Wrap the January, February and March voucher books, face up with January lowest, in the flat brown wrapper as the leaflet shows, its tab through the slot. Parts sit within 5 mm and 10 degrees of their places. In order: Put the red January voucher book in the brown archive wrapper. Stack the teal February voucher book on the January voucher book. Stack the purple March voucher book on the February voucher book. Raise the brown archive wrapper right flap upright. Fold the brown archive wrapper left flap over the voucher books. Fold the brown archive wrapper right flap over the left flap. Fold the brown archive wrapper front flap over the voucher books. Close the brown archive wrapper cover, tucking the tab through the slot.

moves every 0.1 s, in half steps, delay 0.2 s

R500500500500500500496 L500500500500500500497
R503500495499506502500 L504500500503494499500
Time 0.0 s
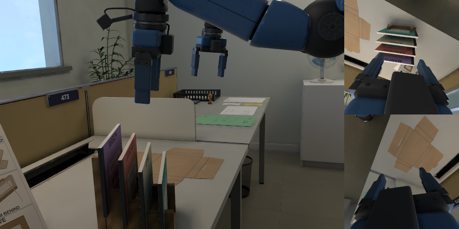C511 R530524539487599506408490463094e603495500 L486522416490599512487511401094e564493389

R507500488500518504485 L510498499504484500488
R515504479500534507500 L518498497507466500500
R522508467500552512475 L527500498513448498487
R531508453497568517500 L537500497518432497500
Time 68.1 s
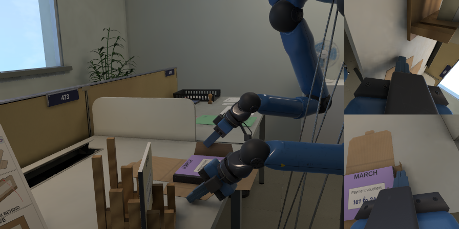C511 R528591550435572527538500593000e640555564 L508603463430564532441423526000e628563440

L517504494500494500500
L517502499500494500500
L514502504
L509502508
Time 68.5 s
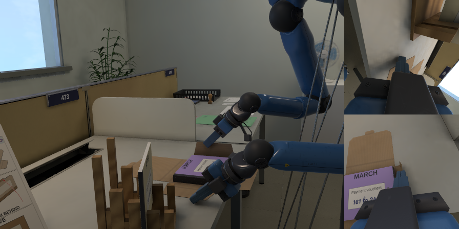C511 R528591550435572527538500593000e640555564 L510603462429564530441423525000e631563439

L507498511
L505490510
L503478511
L503466514
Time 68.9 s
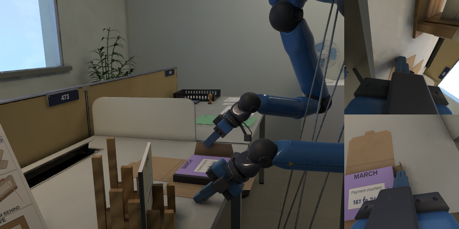C511 R528591550436572527538499593000e640555564 L512603463429564528440423524000e634562438

L505462515
L502474508
L498494499
L493516489
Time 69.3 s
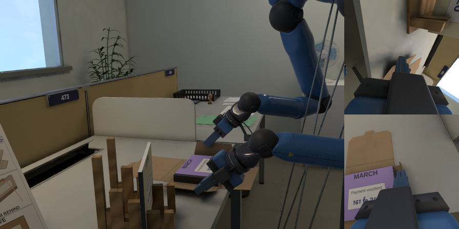C511 R528591550436571527538499593001e639555564 L513597464429564528440423524000e634562437

L490532482500500500500
L494532487
L499524495
L499512497
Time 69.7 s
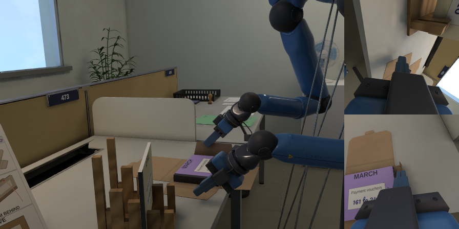C511 R528591550436571527538499593001e640555565 L512599463429564528440424524000e633562438

hold
L500500500
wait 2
L503502502
L505502503
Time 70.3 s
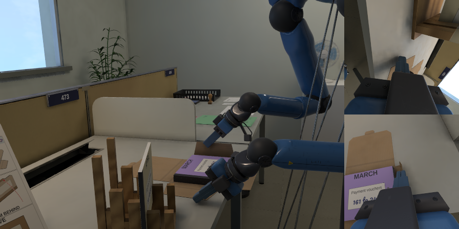C511 R528591550435571527538499593000e640555564 L512603462429564528440423524000e633562439

L503504502500498500500
L502504501
L502502501
hold
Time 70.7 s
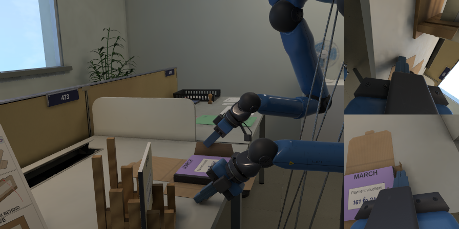C511 R528591550435571527538499593000e640555564 L513603462429564528440423523000e634562438

L502502501
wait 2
L502502504
L503502507
L505502508
L504502509
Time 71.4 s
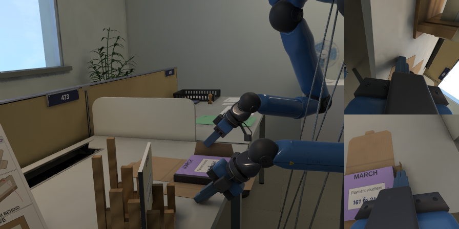C511 R528591550435571527538499593000e640555564 L513603463428564527440423523000e634562438

L505502510
hold
L504504509
hold
